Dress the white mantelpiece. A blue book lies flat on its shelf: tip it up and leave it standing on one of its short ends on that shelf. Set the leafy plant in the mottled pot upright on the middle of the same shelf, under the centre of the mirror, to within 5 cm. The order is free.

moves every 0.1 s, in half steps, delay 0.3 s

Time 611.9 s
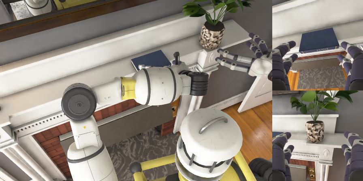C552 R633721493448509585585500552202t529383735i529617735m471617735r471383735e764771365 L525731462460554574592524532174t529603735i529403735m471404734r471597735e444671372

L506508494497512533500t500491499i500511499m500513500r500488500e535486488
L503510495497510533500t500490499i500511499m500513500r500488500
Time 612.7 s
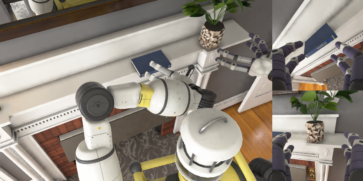C552 R633721493448509585585500552202t529383735i529617735m471617735r471383735e764771365 L526734460451533580571569515120t529579734i529433734m471436734r471567734e459666369

L501510494497512533500t500488500i500512500m500510500r500488500
L501508494496512535500t500488500i500505500m500505500r500495500
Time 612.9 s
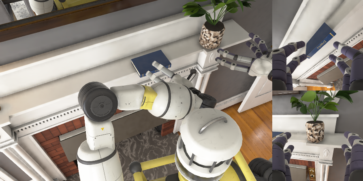C552 R633721493448509585585500552202t529383735i529617735m471617735r471383735e764771365 L526735460450527582562578512106t529571734i529440734m471443734r471560734e462665367

L500508500496510535500t500488500i500504500m500503500r500495500
L497510505496510535500t500488500i500504500r500496500
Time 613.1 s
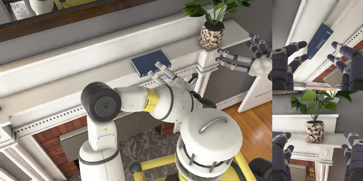C552 R633721493448509585585500552202t529383735i529617735m471617735r471383735e764771365 L527736459450522584551585508091t529564734i529447734m471451734r471552734e465664366

L492510514497510533500t500499500m500504500r500495500
L488508521495512532500t500491498i500518496m500517496r500482496
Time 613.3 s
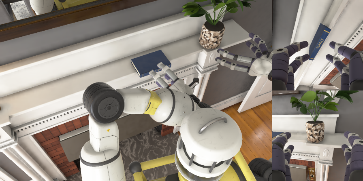C552 R633721493448509585585500552202t529383735i529617735m471617735r471383735e764771365 L527737459452516586540592505079t529556734i529451734m471454734r471548735e468663365

L482508534496510530500t500496499i500504499m500504499r500495499
L478508545496510526500t500487498i500513497m500512497r500487497
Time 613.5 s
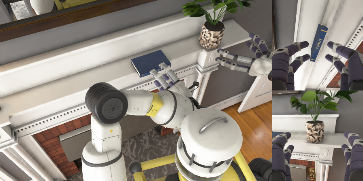C552 R633721493448509585585500552202t529383735i529617735m471617735r471383735e764771365 L527737460453511588527596503069t529549734i529454734m471455734r471546734e470663364

L479506543497508521500t500500501i500491502m500490502r500510502
L482502534498506515500
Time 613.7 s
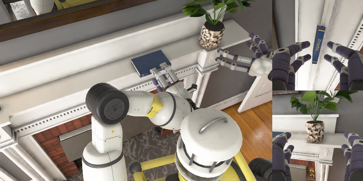C552 R633721493448509585585500552202t529383735i529617735m471617735r471383735e764771365 L525738463456506590515599501057t529546733i529463732m471464732r471536733e471662363

L493500517498504508500
Lt500502501m500496501
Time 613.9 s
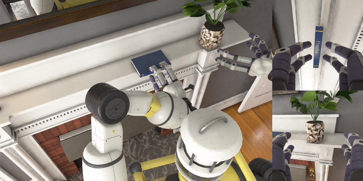C552 R633721493448509585585500552202t529383735i529617735m471617735r471383735e764771365 L523739468458502591505600500049t529540733i529466732m471466732r471533732e471662363

hold
hold
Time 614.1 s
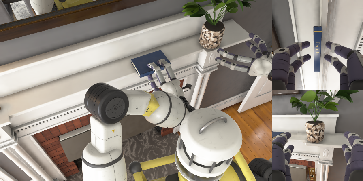C552 R633721493448509585585500552202t529383735i529617735m471617735r471383735e764771365 L521739471459500591500600500061t529543734i529457734m471457734r471543734e471662364

Lt500494500i500505500m500506500r500495500
Lt500488500i500511501m500512500r500489500
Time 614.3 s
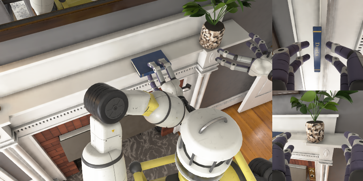C552 R633721493448509585585500552202t529383735i529617735m471617735r471383735e764771365 L521739471460501592499600499063t529544734i529455734m471456734r471544734e470662363

Lt500488500i500511501m500512500r500489500
R500500500 Lt500488500i500511500m500512500r500489500
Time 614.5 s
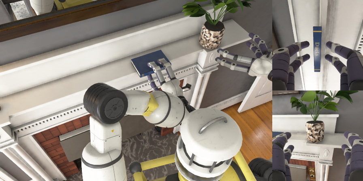C552 R633721493448509585585500552202t529383735i529617735m471617735r471383735e764771365 L521739471460501592500600499064t529545735i529455734m471455734r471545734e470662363

Lt500488500i500513500m500512500r500489500
Lt500488500i500513500m500512500r500489500
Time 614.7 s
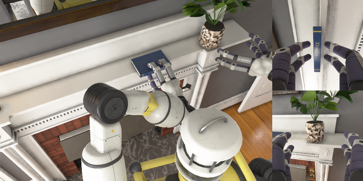C552 R633721493448509585585500552202t529383735i529617735m471617735r471383735e764771365 L521739471460501592500600499053t529538735i529460734m471461734r471540734e470662363

Lt500495500i500510500m500505500r500489500
Lt500500499i500500499m500499499r500495500
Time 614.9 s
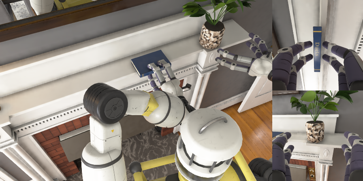C552 R633721493448509585585500552202t529383735i529617735m471617735r471383735e764771365 L521739471460501592500600499038t529531735i529467735m471468735r471533734e470662363

L499502502t500493497i500509496m500508497r500495498
Lt500484494i500521491m500521492r500484493
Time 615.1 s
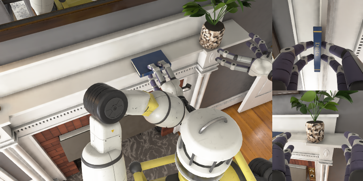C552 R633721493448509585585500552202t529383735i529617735m471617735r471383735e764771365 L521739471460501592500600499023t529523736i529474736m471475735r471525735e470662363

Lt500478491i500533486m500533486r500473487
Lt500476490i500537484m500536485r500469486
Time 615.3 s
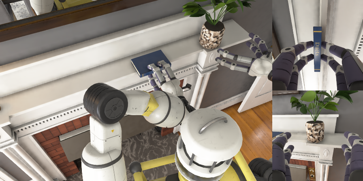C552 R633721493448509585585500552202t529383735i529617735m471617735r471383735e764771365 L521739471460501592500600499024t529524735i529474736m471474735r471523735e470662363

Lr500470486
hold
hold
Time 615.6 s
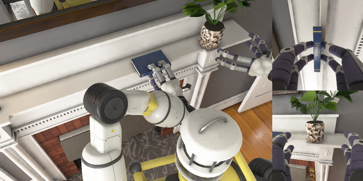C552 R633721493448509585585500552202t529383735i529617735m471617735r471383735e764771365 L521739471460501592500600499020t529521734i529475735m471476734r471522734e470662363

L503486499504500489500e494496494
L504472500510500478500
L506458501513500470500
L505456503515500467500
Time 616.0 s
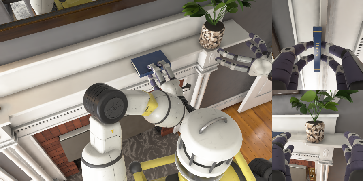C552 R633721493448509585585500552202t529383735i529617735m471617735r471383735e764771365 L521739471460501592500600499020t529521734i529476735m471476734r471522734e470662363

L504460505517500468500
L505466503519500467500
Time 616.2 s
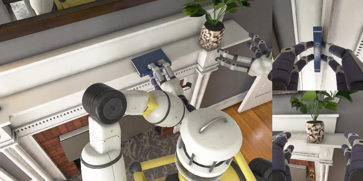C552 R633721493448509585585500552202t529383735i529617735m471617735r471383735e764771365 L522736471460501592507600502020t529522734i529476735m471476734r471522734e469662363

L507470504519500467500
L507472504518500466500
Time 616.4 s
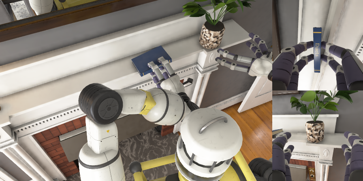C552 R633721493448509585585500552202t529383735i529617735m471617735r471383735e764771365 L523732472460502592520598506020t529522735i529476735m471477734r471522734e465662363

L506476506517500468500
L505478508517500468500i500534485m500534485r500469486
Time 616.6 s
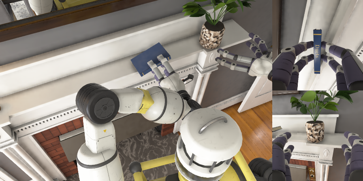C552 R633721493448509585585500552202t529383735i529617735m471617735r471383735e764771365 L523728472460502592532594512020t529522735i529476735m471477734r471522734e463663364

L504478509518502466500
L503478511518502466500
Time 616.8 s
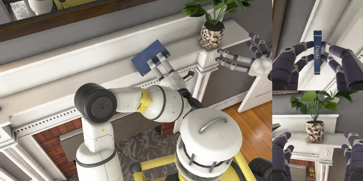C552 R633721493448509585585500552202t529383735i529617735m471617735r471383735e764771365 L524725472460502592544588517020t529522735i529476734m471477734r471522734e461663365

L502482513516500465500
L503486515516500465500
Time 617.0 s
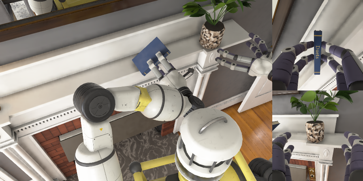C552 R633721493448509585585500552202t529383735i529617735m471617735r471383735e764771365 L524723473460502592552583521020t529522735i529477734m471477734r471522734e459665366

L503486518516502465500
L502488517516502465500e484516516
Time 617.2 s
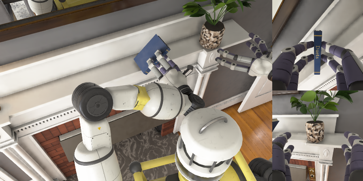C552 R633721493448509585585500552202t529383735i529617735m471617735r471383735e764771365 L525720474460501592564572527020t529523735i529477734m471476734r471522734e457666368

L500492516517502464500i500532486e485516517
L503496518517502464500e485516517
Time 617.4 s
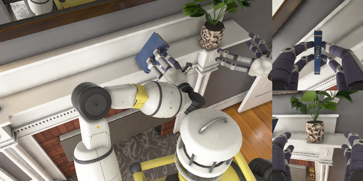C552 R633721493448509585585500552202t529383735i529617735m471617735r471383735e764771365 L525718476459501591572562531020t529523735i529477734m471477734r471522734e456668370

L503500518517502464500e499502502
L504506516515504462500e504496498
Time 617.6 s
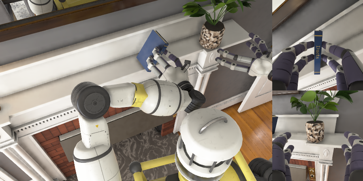C552 R633721493448509585585500552202t529383735i529617735m471617735r471383735e764771365 L525717477459501591579551535020t529523735i529477734m471477734r471522734e455669372

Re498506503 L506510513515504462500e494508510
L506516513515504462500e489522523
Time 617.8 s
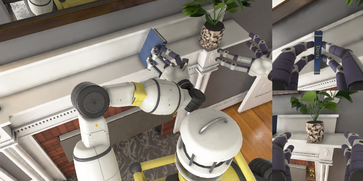C552 R633721493448509585585500552202t529383735i529617735m471617735r471383735e764771365 L525715479459500591584538538020t529523735i529477734m471476734r471522734e454671374

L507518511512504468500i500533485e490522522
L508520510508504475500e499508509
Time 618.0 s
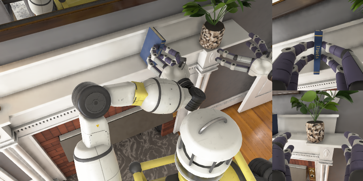C552 R633721493448509585585500552202t529383735i529617735m471617735r471383735e764771366 L525715480459499591588525540020t529523735i529477734m471475734r471521734e455670373

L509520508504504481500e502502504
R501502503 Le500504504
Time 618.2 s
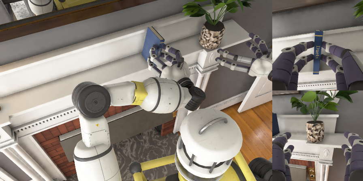C552 R633721492448508585585500552202t529383735i529617735m471617735r471383735e763772366 L525714481459498591590512541020t529523735i529477734m471474735r471520734e455671374

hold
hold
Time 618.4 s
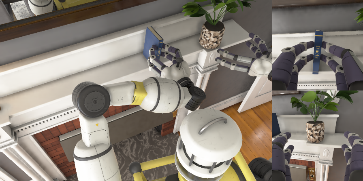C552 R633721492448509585585500552202t529383735i529617735m471617735r471383735e763772366 L525714481459498591591504541020t529523735i529477734m471473735r471519734e455671375

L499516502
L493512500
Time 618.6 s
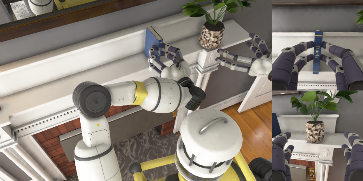C552 R633721492448509585585500552202t529383735i529617735m471617735r471383735e763771366 L526714481459498591591501541020t529523735i529477734m471474735r471520734e456671374

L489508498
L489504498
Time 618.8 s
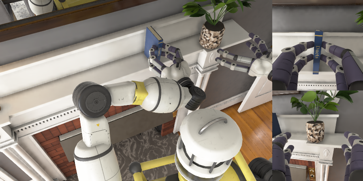C552 R633721492448509585585500552202t529383735i529617735m471617735r471383735e763771366 L525714481459498591591501541020t529523735i529477734m471474735r471520734e456671374

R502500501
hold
